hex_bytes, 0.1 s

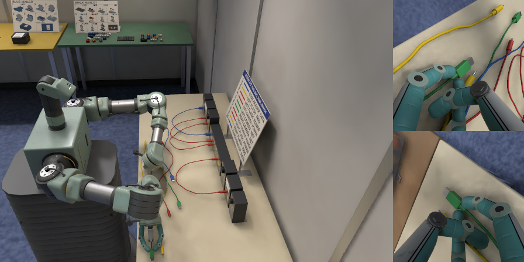R -130 1110 704, 9 73 -67, -9 68 73, 22, tips 0 29 102, 12 7 146, -13 7 146. L -179 1110 1190, -11 73 67, -12 -68 72, 22, tips 0 -28 102, 12 -7 147, -13 -7 147. Base. Camera 1127, 2 60 80, 100 -4 0

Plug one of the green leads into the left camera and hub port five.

800800800800800800CC48008008007CB7A37D583278E7EC800800800800800800C13800800800800800800800800800800800800
